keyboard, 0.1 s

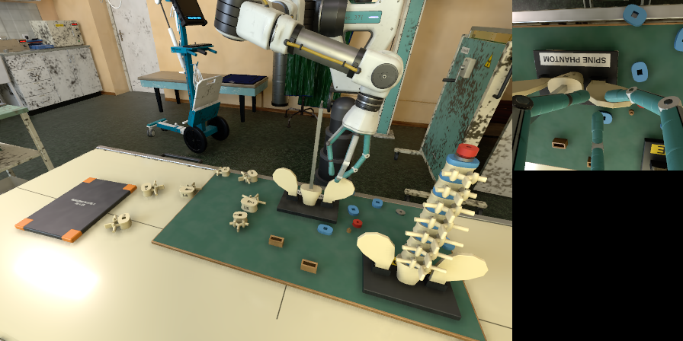R 231 386 606, -18 98 3, 63 13 -76, 24, tips 0 -18 200, 15 9 199, -16 9 199. Base. Camera 1253, 0 52 86, 100 1 0

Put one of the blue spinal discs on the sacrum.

> d1 r5 s21 z16 thumb 0 -4 0 index 3 2 0 middle -3 2 0
